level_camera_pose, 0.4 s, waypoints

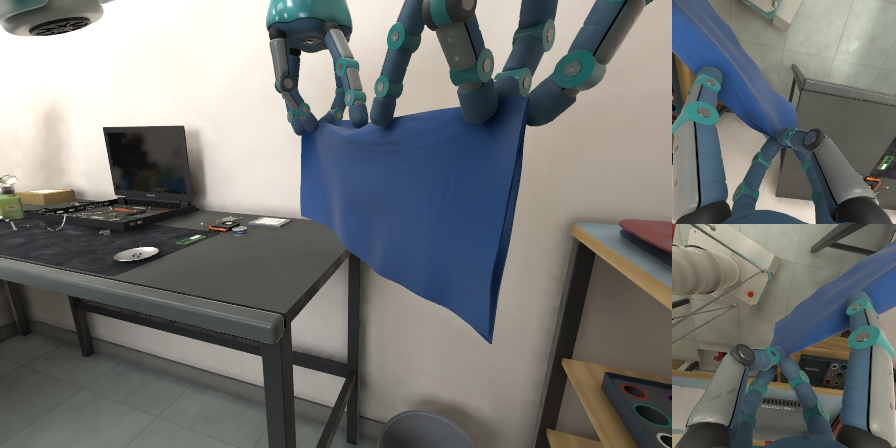R 76 -19 163, 0 100 1, 81 0 58, 0, tips 0 -8 121, 76 0 122, 0 3 118, -22 0 123. L -25 -19 341, 0 100 -2, -81 -1 -59, 0, tips 0 -1 121, 76 0 122, 0 -14 121, -23 0 124. Base. Head 39 15. Camera 176, 0 26 97, 100 0 0
R519495291500600501581500558000t500500500i500500500m500500500r500500500 L494495335500600498419499441000t500500500i500500500m500500500r500500500 B500500500 E500500

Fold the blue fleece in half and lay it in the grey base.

R519495291500600501581500559000t500519486i499500500m500478482r499500501 Lt500483486m500526482r501500500 B527508361
